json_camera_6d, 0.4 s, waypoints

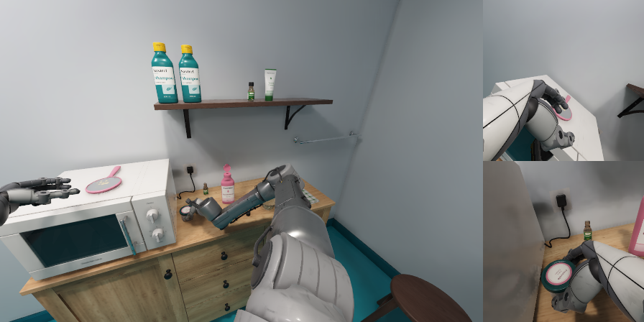R -283 276 852, -70 64 33, 6 -41 91, 56, tips 13 14 134, 26 86 135, 7 86 135, -11 47 60. L -484 74 451, 48 -5 88, 87 20 -46, 48, tips 13 -19 134, 26 -83 136, 6 -83 135, -11 -44 72. Camera 1426, 0 -91 -41
{"right": {"position": [-0.283, 0.276, 0.852], "rotation": [-0.714, -0.655, -0.248, 0.057, -0.407, 0.912], "gripper": 0.056, "thumb": [0.013, 0.014, 0.134], "index": [0.026, 0.086, 0.135], "middle": [0.007, 0.086, 0.135], "ring": [-0.011, 0.047, 0.060]}, "left": {"position": [-0.484, 0.074, 0.451], "rotation": [0.156, -0.977, -0.143, 0.865, 0.205, -0.458], "gripper": 0.048, "thumb": [0.013, -0.019, 0.134], "index": [0.026, -0.083, 0.136], "middle": [0.006, -0.083, 0.135], "ring": [-0.011, -0.044, 0.072]}}

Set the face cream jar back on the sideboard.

{"right": {"position": [-0.283, 0.278, 0.853], "rotation": [-0.715, -0.654, -0.248, 0.056, -0.407, 0.912], "gripper": 0.062, "thumb": [0.012, 0.010, 0.134], "index": [0.027, 0.090, 0.135], "middle": [0.007, 0.090, 0.135], "ring": [-0.011, 0.047, 0.060]}, "left": {"position": [-0.484, 0.074, 0.451], "rotation": [0.157, -0.978, -0.141, 0.866, 0.205, -0.457], "gripper": 0.048, "thumb": [0.013, -0.019, 0.134], "index": [0.026, -0.083, 0.136], "middle": [0.006, -0.083, 0.135], "ring": [-0.011, -0.044, 0.072]}}
